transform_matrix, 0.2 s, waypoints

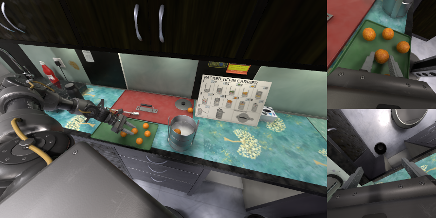R 355 -523 327, 0 0 -100, 0 100 0, 110. L 393 454 31, 34 -69 -64, -89 -46 3, 39. Base. Head 33 44. Camera 119 45 658, 61 39 -69, 54 -84 0
right matrix: -1.000 0.000 0.000 0.355 0.000 1.000 0.000 -0.523 0.000 0.000 -1.000 0.327; gripper: 0.110
left matrix: 0.313 -0.888 0.337 0.393 -0.558 -0.459 -0.691 0.454 0.769 0.029 -0.639 0.031; gripper: 0.039
base: 0.000 0.000 0.000
head: 0.570 0.768

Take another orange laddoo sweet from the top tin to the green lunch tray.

left matrix: 0.315 -0.891 0.328 0.394 -0.563 -0.453 -0.691 0.454 0.764 0.033 -0.644 0.031; gripper: 0.048
head: 0.564 0.769
